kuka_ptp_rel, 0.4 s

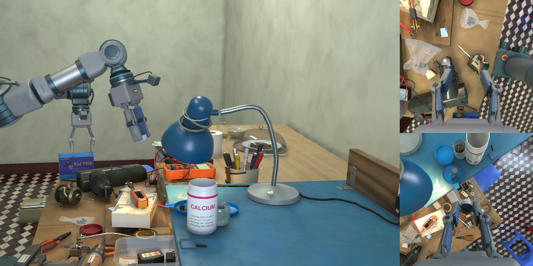R joints 109 46 -68 52 -115 99 -149, 665 -495 1052, 32 -19 -93, -50 -87 1, 27. L joints 99 28 -84 112 92 -82 5, 441 12 878, 4 -24 -97, -98 -19 1, 59. Torso joints 230. Base. Camera 686 -1663 1323, 11 97 -22, 99 -11 2

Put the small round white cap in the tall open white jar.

R: PTP_REL {A1 0.17, A2 0.36, A3 0.05, A4 1.68, A5 0.00, A6 0.70, A7 1.04}
R: GRIP(19.4)
L: PTP_REL {A1 -0.01, A2 0.85, A3 0.19, A4 0.97, A5 0.00, A6 0.15, A7 0.12}
SET_base({forward 76.2, left -70.8, turn_left 0.09})
